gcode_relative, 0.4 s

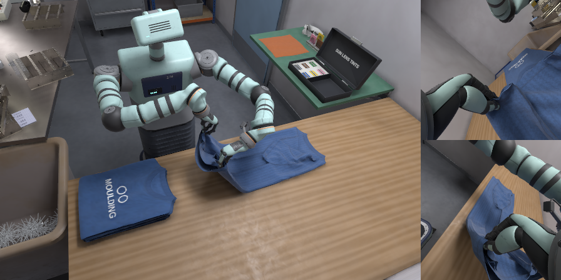R 439 102 203, -8 -26 -96, 26 92 -27, 0, tips 10 34 104, 18 38 104, 3 42 105. L 618 105 204, 8 -37 -93, -20 91 -37, 0, tips 12 -32 105, 18 -41 105, 4 -43 105. Base. Camera 1125 -154 985, -61 25 -75, 35 94 3

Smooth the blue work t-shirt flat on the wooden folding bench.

T1 G91 G1 X-4.7 Y0.4 Z0.8
T2 G91 G1 X3.1 Y0.1 Z0.3
